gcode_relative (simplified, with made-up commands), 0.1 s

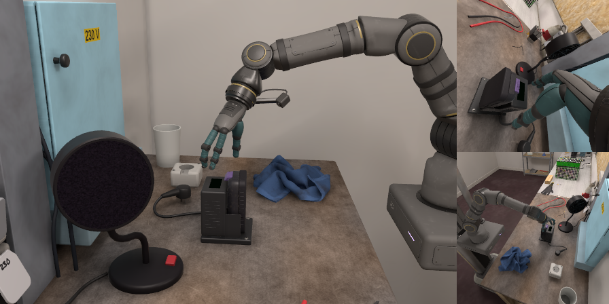R 582 149 152, 12 -3 -99, 50 87 3, 81, tips 12 -7 104, 18 85 106, 3 90 105. Camera 506 999 447, 7 -95 -31, -100 -8 1

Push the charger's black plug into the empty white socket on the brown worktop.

G91 G1 X7.3 Y-7.8 Z-4.8 A0.4 B0.2 C-6.9 S80.6
M100 (middle) 0.0 -1.8 0.4
